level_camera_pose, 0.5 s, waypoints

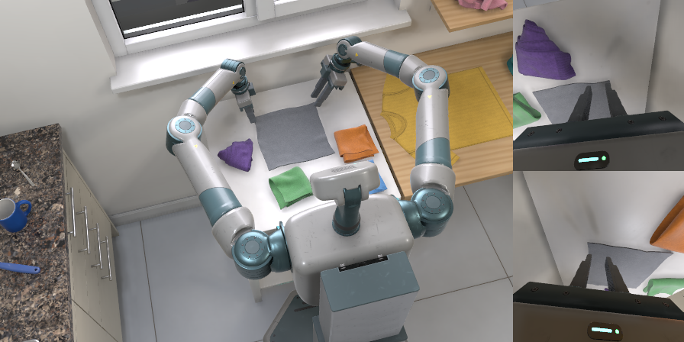R 87 1689 1340, -44 89 -12, 22 -2 -97, 33. L -155 1690 1280, 16 99 2, -22 2 98, 33. Base. Camera 2536, -7 85 52, 100 8 0
R522922585456589488522498403033 L461922570516599502478502598033 B500500500

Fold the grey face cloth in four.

R519922583494600495522496402033 L465921570503600497478503597033
